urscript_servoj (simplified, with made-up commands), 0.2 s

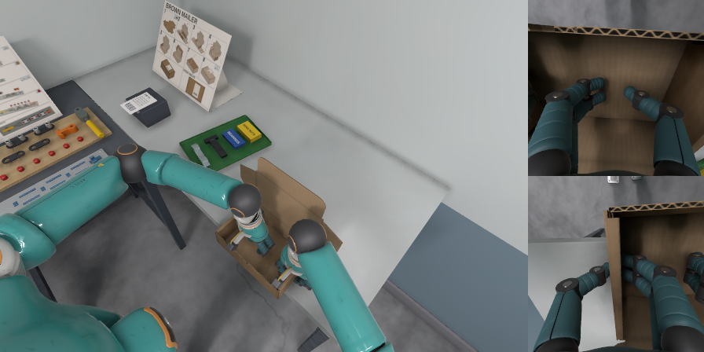R joints 80 41 -61 95 79 -95 -24, 468 -88 26, -1 0 -100, -3 100 0, 4, tips 0 -10 143, 12 11 145, -12 11 144. L joints 80 39 -63 98 74 -90 -16, 469 51 19, 9 -4 -99, -2 100 -5, 25, tips 0 20 144, 12 -23 146, -12 -22 146. Torso joints 474. Base. Camera 240 -182 759, 44 41 -80, 70 -72 2
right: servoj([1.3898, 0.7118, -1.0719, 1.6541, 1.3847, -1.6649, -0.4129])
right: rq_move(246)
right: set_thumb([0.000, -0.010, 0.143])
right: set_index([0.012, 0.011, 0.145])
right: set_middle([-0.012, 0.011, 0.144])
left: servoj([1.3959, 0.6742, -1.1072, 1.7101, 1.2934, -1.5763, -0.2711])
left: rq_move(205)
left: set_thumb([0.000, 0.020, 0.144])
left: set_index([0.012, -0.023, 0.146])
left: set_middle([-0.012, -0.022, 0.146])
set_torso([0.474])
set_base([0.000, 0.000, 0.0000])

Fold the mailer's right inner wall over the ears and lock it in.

right: servoj([1.3955, 0.7024, -1.0713, 1.6500, 1.3860, -1.6646, -0.4092])
right: rq_move(255)
right: set_thumb([0.000, -0.009, 0.141])
right: set_index([0.012, 0.012, 0.145])
right: set_middle([-0.012, 0.012, 0.144])
left: servoj([1.3841, 0.6772, -1.1134, 1.7132, 1.2886, -1.5677, -0.2722])
left: rq_move(198)
left: set_thumb([0.000, 0.023, 0.145])
left: set_index([0.012, -0.022, 0.147])
